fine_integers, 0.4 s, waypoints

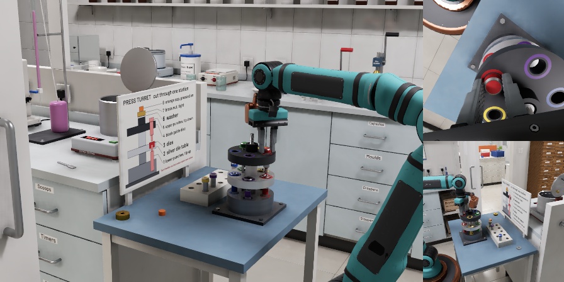R 382 -27 1017, 0 0 -100, 50 87 0, 24. Camera -548 1196 1442, 67 -70 -26, -72 -69 1
38190,-2716,101710,-8131,-30308,24,2440

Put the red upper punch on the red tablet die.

38191,-2676,101456,-8142,-30351,59,5
